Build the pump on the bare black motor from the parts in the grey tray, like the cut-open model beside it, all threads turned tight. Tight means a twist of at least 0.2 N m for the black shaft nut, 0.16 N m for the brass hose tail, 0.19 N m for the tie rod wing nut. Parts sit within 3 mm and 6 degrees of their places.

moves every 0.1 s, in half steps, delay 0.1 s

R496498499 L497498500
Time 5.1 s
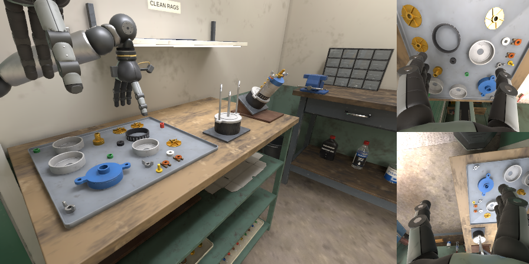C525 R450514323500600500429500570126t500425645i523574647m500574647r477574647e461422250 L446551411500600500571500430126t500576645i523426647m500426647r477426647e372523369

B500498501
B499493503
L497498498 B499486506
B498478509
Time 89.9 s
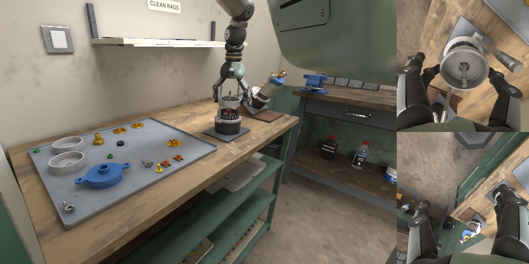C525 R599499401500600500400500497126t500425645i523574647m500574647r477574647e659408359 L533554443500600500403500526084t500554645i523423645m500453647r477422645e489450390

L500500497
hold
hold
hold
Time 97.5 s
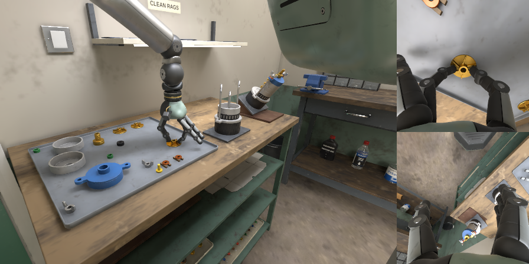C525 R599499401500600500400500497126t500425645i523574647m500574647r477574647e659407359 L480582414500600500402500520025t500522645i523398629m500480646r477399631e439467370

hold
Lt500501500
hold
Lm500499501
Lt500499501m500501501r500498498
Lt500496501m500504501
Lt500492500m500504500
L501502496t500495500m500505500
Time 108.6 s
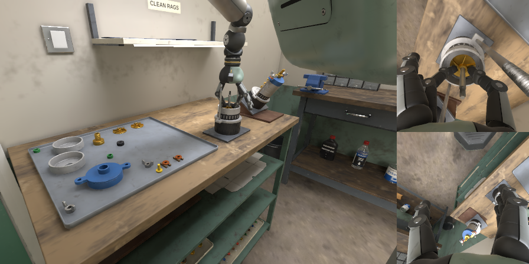C525 R599499401500600500400500497126t500425645i523574647m500574647r477574647e659407359 L532556442500600500403500526022t500520645i523414641m500481647r477411640e488452391

L500426497i500489492r500494495e500454493
L498400496i500492494r500495496e496440488
L487390491e485436482
L469400481i500498498r500493494e469442478
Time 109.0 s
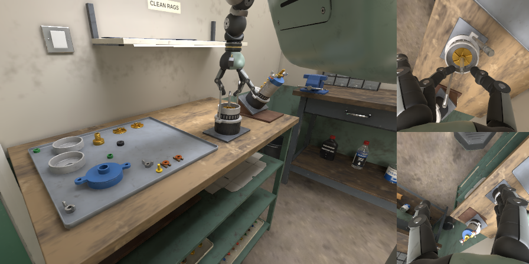C525 R599499401500600500400500497126t500425645i523574647m500574647r477574647e659407359 L532541442500600500403500526029t500524645i523400631m500478647r477404635e486442389

L435436464r500496496e433458473
L404484445i500498498r500497497e404482467
L390510438e393498462
L391522439r500499499e399508459
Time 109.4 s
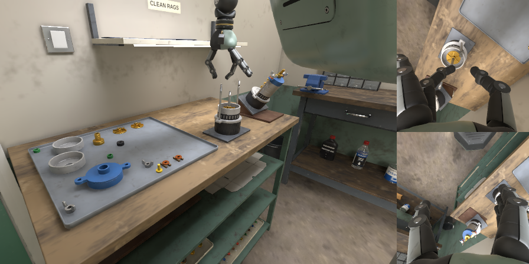C525 R600499401500600500400500497126t500425645i523574647m500574647r477574647e659407359 L519527435500600501403500526029t500524645i523400631m500478647r477398630e471432382

L396534439e408516457
L402544441e414522455
L404548442e423526453
L402550444e428526450
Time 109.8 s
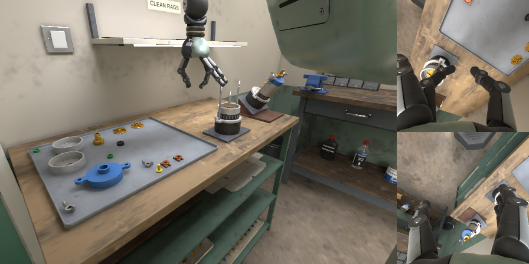C525 R599499401500600500400500497126t500425645i523574647m500574647r477574647e659407359 L496535423500600500403500526029t500524645i523399631m500478647r477398629e449435372

L402550444e430532446
L404550442e426548438
L404550442e433552436
L402550441e439548430
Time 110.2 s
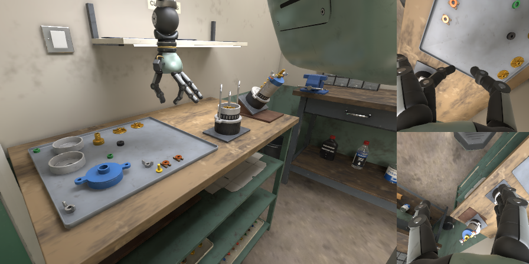C525 R599499401500600500400500497126t500425645i523574647m500574647r477574647e659407359 L475546411500600500403500526029t500524645i523399631m500478647r477398629e432443359

L405548444500500500500e447548429
L405550444e452552425
L406548446e461550426
L407550445e469542429
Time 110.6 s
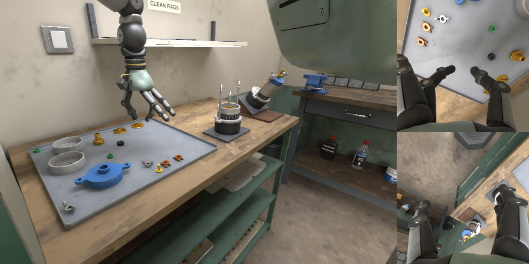C525 R599499401500600500400500497126t500425645i523574647m500574647r477574647e659407359 L453557399501600500403501526029t500524645i523399631m500478647r477398629e419454342

L412550448e476540437
L423550453
L451548468
L479544485
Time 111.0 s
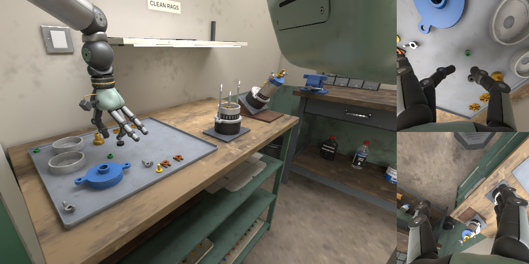C525 R599499401500600500400500497126t500425645i523574647m500574647r477574647e659407359 L433569389501600500403501526029t500524645i523399631m500478647r477398629e412462327

L496526495e503514509
hold
hold
hold
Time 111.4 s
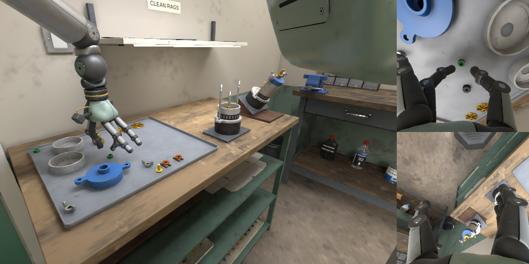C525 R599499402500600500400500497126t500425645i523574647m500574647r477574647e659407359 L430575387500600500403500526029t500524645i523399631m500478647r477398629e412464327

hold
hold
L504498501
L506498502
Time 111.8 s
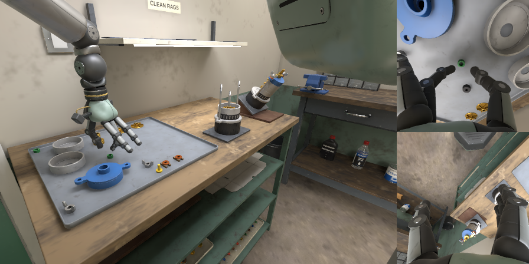C525 R599499401500600500400500497126t500425645i523574647m500574647r477574647e659407359 L430575387500600500403500526029t500524645i523399631m500478647r477398629e412464326

hold
hold
hold
L504516498
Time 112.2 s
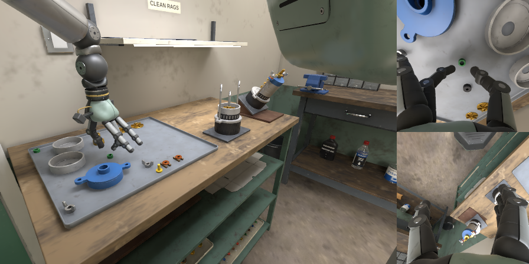C525 R599499401500600500400500497126t500425645i523574647m500574647r477574647e659407359 L430575387500600500403500526029t500524645i523399631m500478647r477398629e412464327

L507534497
L505534496
L503524500
L501512498500500500500
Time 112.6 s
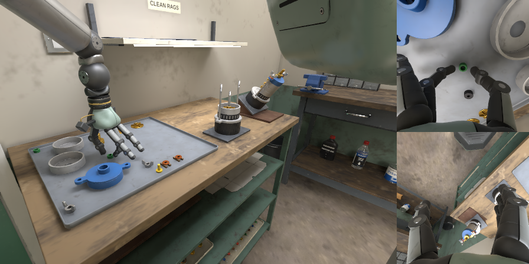C525 R599499401500600500400500497126t500425645i523574647m500574647r477574647e659407359 L431582387500600500403500526029t500524645i523399631m500478647r477398629e413466329

L502502497
hold
hold
Lt500498500i500498498m500502500
Lt500495500m500506500
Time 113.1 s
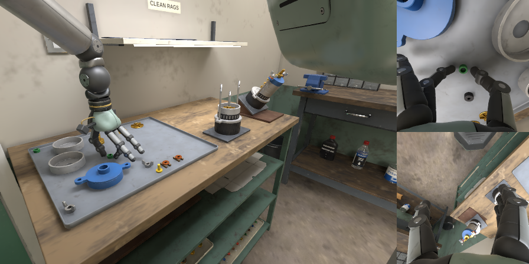C525 R599499401500600500400500497126t500425645i523574647m500574647r477574647e659407359 L431583387500600500403500526029t500524645i523399631m500478647r477398629e413466330

Lt500491500m500509500
Lt500489500m500507500
Lt500496499i500498498m500505498r500501501
Lt500493498i500502501m500509497r500506505
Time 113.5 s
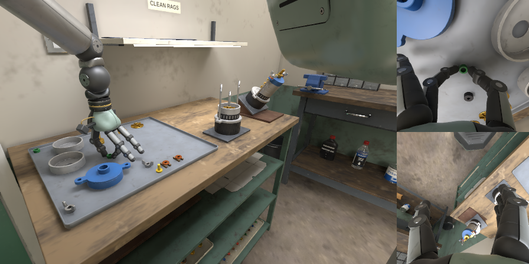C525 R599499401500600500400500497126t500425645i523574647m500574647r477574647e659407359 L431583387500600500403500526015t500518645i523400631m500485647r477398629e413466330

Li500504504
Lt500494498i500505504r500506505
Li500504503r500506505
Lr500506505
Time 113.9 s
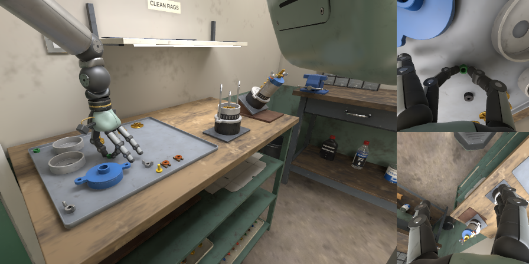C525 R599499401500600500400500497126t500425645i523574647m500574647r477574647e659407359 L431583387500600500403500526013t500517645i523405636m500487646r477403634e413466330

Li500504503r500507505
hold
L503496500r500502501
L503492500i500501500r500502501
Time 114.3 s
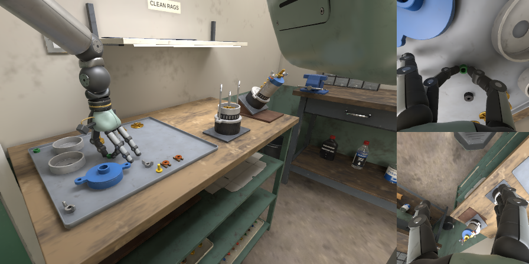C525 R599499401500600500400500497126t500425645i523574647m500574647r477574647e659407359 L431583387500600500403500526013t500517645i523409638m500487646r477411640e413466330

L501480498r500503502
L503462500
L515432506i500504502r500503502
L531412515i500506504
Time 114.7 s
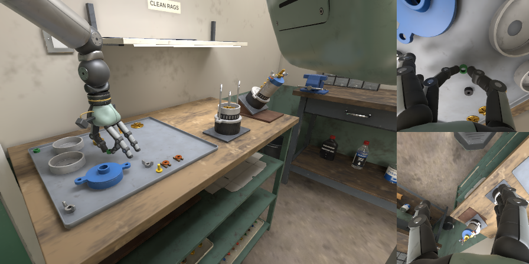C525 R599499401500600500400500497126t500425645i523574647m500574647r477574647e659407359 L431577388500600500403500526013t500517645i523410639m500487646r477413641e413465328

L560416532
L587434546i500505503
L599444554i500502501e530474582
L603446555
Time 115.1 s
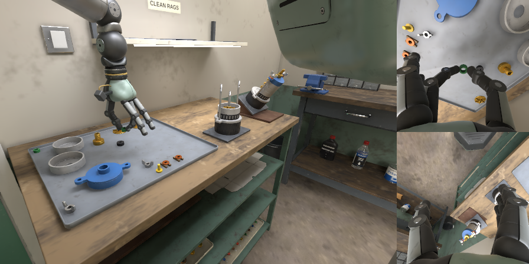C525 R599499401500600500400500497126t500425645i523574647m500574647r477574647e659407359 L446561395500600500403500526013t500517645i523416643m500487646r477414642e414462333

L603444555e546464591
L601446551e555458589
L601444551e565448589
L599446550e571450584
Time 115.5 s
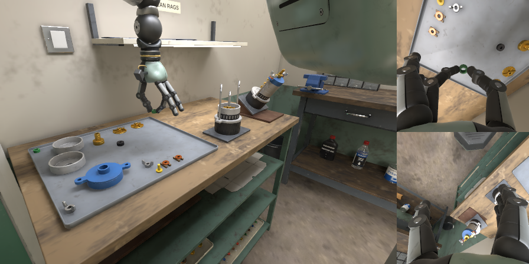C525 R599499401500600500400500497126t500425645i523574647m500574647r477574647e659407359 L468549407500600500403500526013t500517645i523416643m500487646r477414642e424454352

L601446554e578442577
L600448555500500500500e584448571
L600444555e586460565
L601444554e594456558
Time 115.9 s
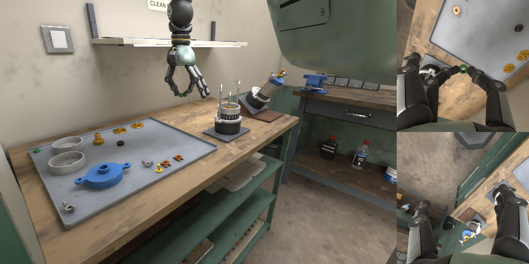C525 R599499401500600500400500497126t500425645i523574647m500574647r477574647e659407359 L490537419500600500403500526013t500517645i523416643m500487646r477414642e440442368

L600452553e603456552
L601458554
L606470554
L608486556
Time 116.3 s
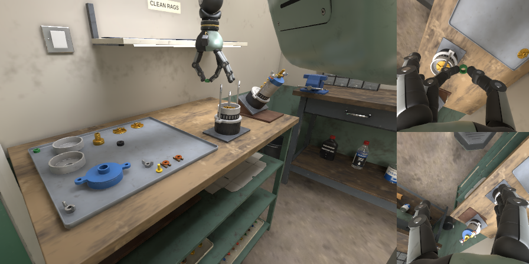C525 R599499401500600500400500497126t500425645i523574647m500574647r477574647e659407359 L513527431500600499403500526013t500517645i523416643m500487646r477414642e462433379

L598510552
L582530543
L544546524
L513550506
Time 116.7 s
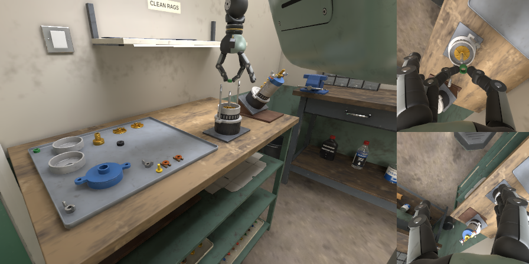C525 R600499402500600500400500497126t500425645i523574647m500574647r477574647e659407359 L533531442500600499403500526013t500517645i523416643m500487646r477414642e485437387

L495534497
L493510495
hold
hold
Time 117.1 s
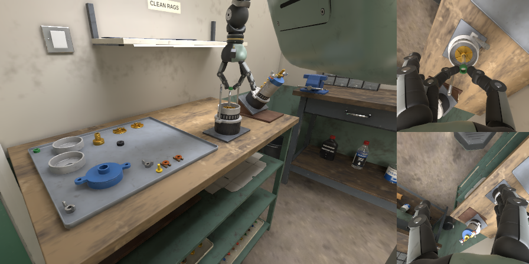C525 R599499401500600500400500497126t500425645i523574647m500574647r477574647e659407358 L533537442500600499403500526013t500517645i523416643m500487646r477414642e487442389

hold
hold
L497498498
L495498497
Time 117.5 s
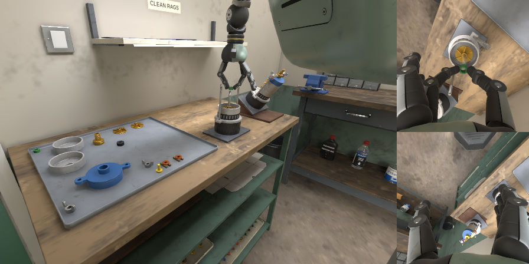C525 R599499401500600500400500497126t500425645i523574647m500574647r477574647e659407359 L533537442500600499403500526013t500517645i523416643m500487646r477414642e487442389

L495500497
hold
hold
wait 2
L498500496
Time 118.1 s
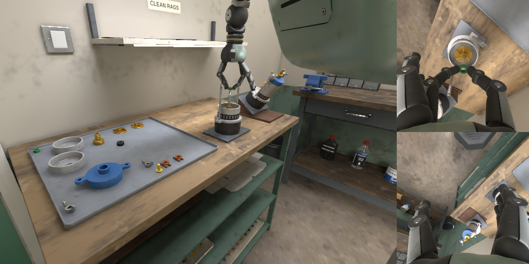C525 R599499401500600500400500497126t500425645i523574647m500574647r477574647e659407359 L533537442500600499403500526013t500517645i523416643m500487646r477414642e487442389

L498504496
L498508496
L500508497
L500508497e510502502
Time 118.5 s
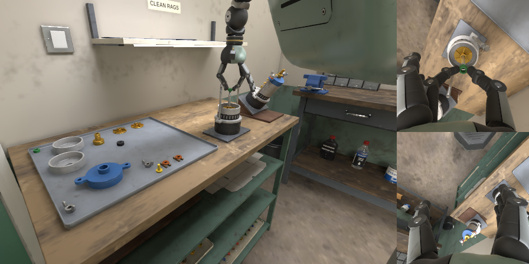C525 R599499401500600500400500497126t500425645i523574647m500574647r477574647e659407359 L533539442500600499403500526013t500517645i523416643m500487646r477414642e486443389

L500508497
L498508496
L498510496
L497510498
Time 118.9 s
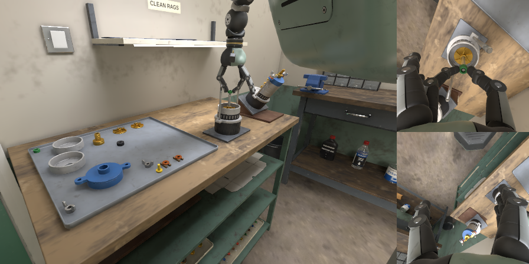C525 R599499401500600500400500497126t500425645i523574647m500574647r477574647e659407359 L533541442500600499403500526013t500517645i523416643m500487646r477414642e487443389

L500508497
L500508497
L500506497
hold
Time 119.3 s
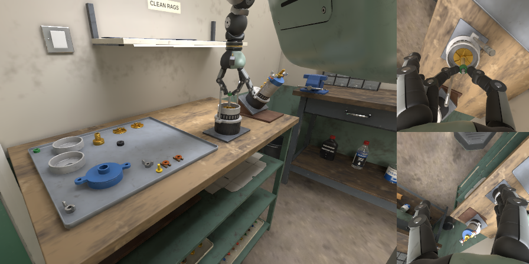C525 R599499401500600500400500497126t500425645i523574647m500574647r477574647e659407359 L533543442500600499403500526013t500517645i523416643m500487646r477414642e487445389

hold
hold
L500510497
L500524497
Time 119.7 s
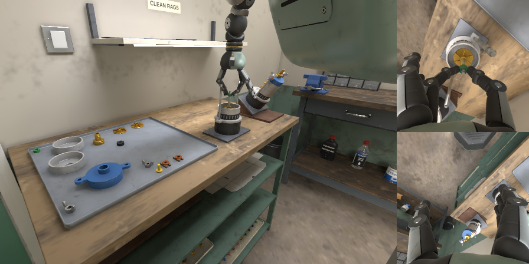C525 R599499401500600500400500497126t500425645i523574647m500574647r477574647e659407359 L533544442500600500403500526013t500517645i523416643m500487646r477414642e487445389

L498538496
L498542496
L500534497
L500520497
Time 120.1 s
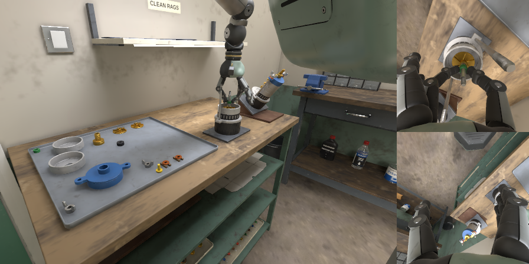C525 R599499401500600500400500497126t500425645i523574647m500574647r477574647e659407359 L533552442500600499403500526013t500517645i523416643m500487646r477414642e488450390

L498508496
hold
hold
hold
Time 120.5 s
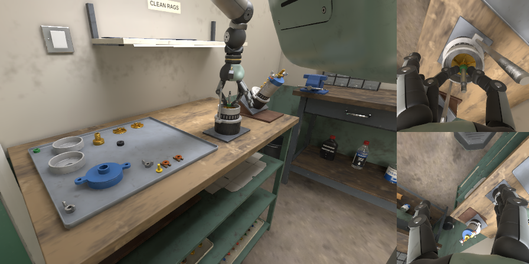C525 R599499401500600500400500497126t500425645i523574647m500574647r477574647e659407359 L533554442500600499403500526013t500517645i523416643m500487646r477414642e488451391

L500498497500498500500t500497499m500503499
L500498497500494500500t500501500m500501500
L500498497500494500500m500499500
L500498497500496500500t500501500
Lt500501500m500499500
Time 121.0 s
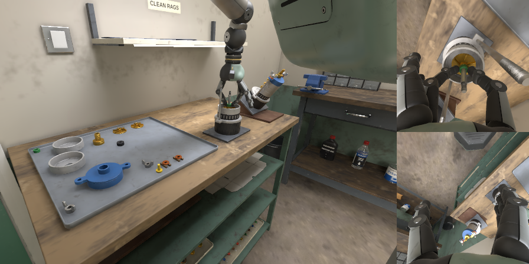C525 R599499401500600500400500497126t500425645i523574647m500574647r477574647e659407359 L533554442500600499403500523015t500518645i523416643m500486647r477414642e488452391

L497496498500502500500t500501500m500499500
L497494498500506500500t500505500i500499499m500495500r500499499
L500488497500506500500t500508500i500490494m500491500r500491494
L500474497t500511500i500487491m500488500r500489492
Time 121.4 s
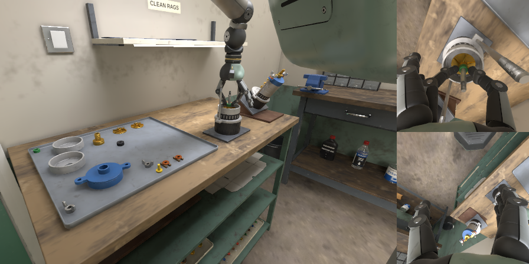C525 R599499401500600500400500497126t500425645i523574647m500574647r477574647e659407359 L533553442500600499403500524018t500520645i523416643m500484647r477414642e488451391

L500454497t500512500i500487491m500487500r500488492
L498424499t500512500i500490492m500487500r500490492
L493400495t500513500i500493494m500487500e496442488
L470400491t500513500i500495496m500488500e477438481
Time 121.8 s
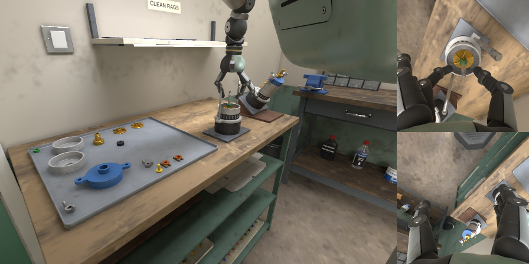C525 R599499401500600500400500497126t500425645i523574647m500574647r477574647e659407359 L533544442500600499403500525044t500532645i523403634m500470647r477402633e487446390

L441420483t500513500m500488500r500498498e451448476
L408452475t500513500m500488500
L384486470t500513500m500487500r500499499
L375504466t500513500m500487500
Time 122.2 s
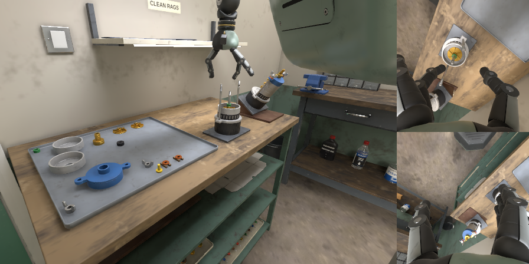C525 R600499401500600500400500497126t500425645i523574647m500574647r477574647e659407358 L521527439500600500403500526071t500545645i523398629m500456647r477398630e476434384

L378512461t500512500m500489500
L387524453t500508499e412508455
L394536446e415512450
L402548441e421526452
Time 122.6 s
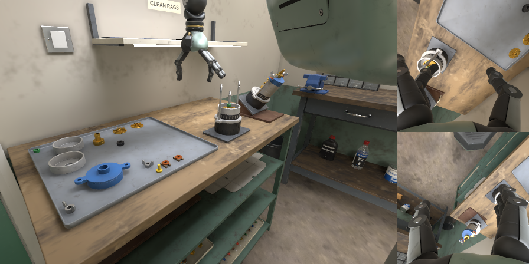C525 R599499401500600500400500497126t500425645i523574647m500574647r477574647e659407359 L494530432500600499403500525097t500558646i523398629m500443647r477398629e453434375

L404556438500500500500e425534450
L408560436t500501500e432534447
L410560437
L410558437e436550438
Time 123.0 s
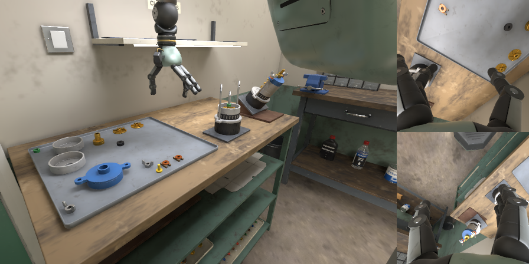C525 R599499401500600500400500497126t500425645i523574647m500574647r477574647e659407359 L473542419500600500403500526100t500560645i523398629m500442647r477398629e435441363

L407558438
L404554442e448552432
L398550451e455544432
L392544459e465540439
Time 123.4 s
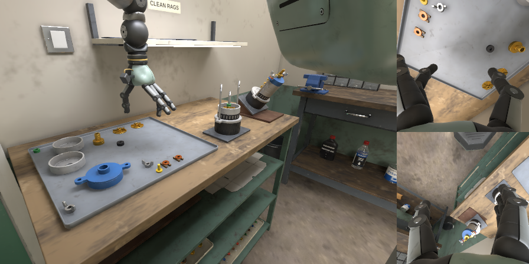C525 R599499401500600500400500497126t500425645i523574647m500574647r477574647e659407359 L452555407500600500403501526101t500560645i523398629m500442647r477398629e422451348

L388538468e473536447
L383530479e484524464
L380524490e491518481
L379516498e495518497
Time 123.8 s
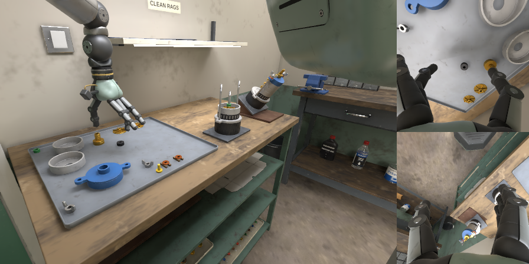C525 R599499401500600500400500497126t500425645i523574647m500574647r477574647e659408359 L427564400501600499403501525101t500560645i523398629m500442647r477398629e415459335

L381514500e503518509
L387512501e510510524
L396514503e515516535
L428524501e516522533
